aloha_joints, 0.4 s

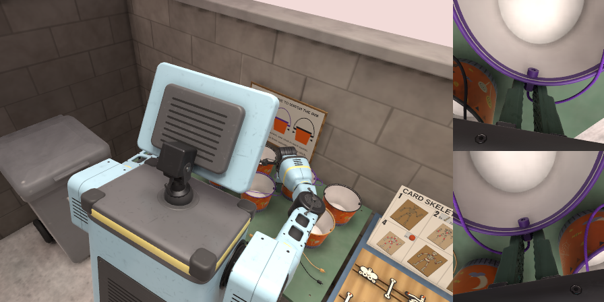R joints 90 9 -79 47 73 -87 -72, 618 -117 125, 2 -1 -100, 95 33 1, 12. L joints 91 13 -85 67 78 -86 -18, 554 68 126, -1 -1 -100, -95 -32 1, 12. Torso joints 490. Base. Camera -300 -298 1081, 69 35 -64, 49 -87 5
[1.582, 0.228, -1.481, 1.163, 1.359, -1.508, -0.313, 0.11, 1.572, 0.159, -1.373, 0.816, 1.275, -1.510, -1.263, 0.11, 0.490, 0.000, 0.000, 0.000]

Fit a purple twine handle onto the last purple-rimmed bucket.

[1.582, 0.225, -1.483, 1.155, 1.359, -1.515, -0.318, 0.23, 1.575, 0.155, -1.377, 0.807, 1.269, -1.515, -1.258, 0.23, 0.490, 0.000, 0.000, 0.000]
